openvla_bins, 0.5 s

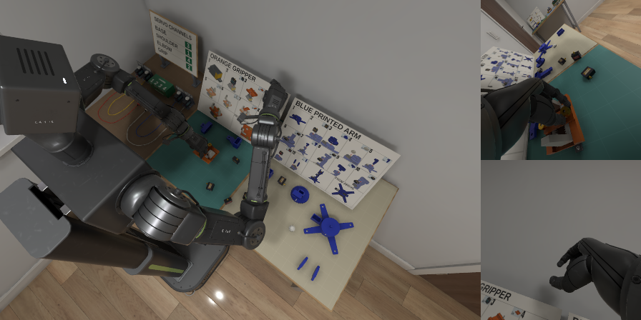R 96 -239 842, -4 -52 85, 45 -77 -45, 11, tips 13 23 104, 13 56 105, 6 36 62, -9 33 56, -18 34 49. L -172 -26 1098, 4 43 90, -88 -42 24, 1, tips 2 -29 105, 23 -48 106, 5 -37 59, -8 -34 53, -18 -33 48. Base. Camera 1049, -4 -43 -90

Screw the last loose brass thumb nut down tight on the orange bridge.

128 128 128 128 128 128 34 128 128 128 128 128 128 128 128 128 128 128 128 128 128 128 128 128 128 128 128 128 37 139 133 128 118 123 128 128 128 128 128 128 128 128 128 128 128 128 128
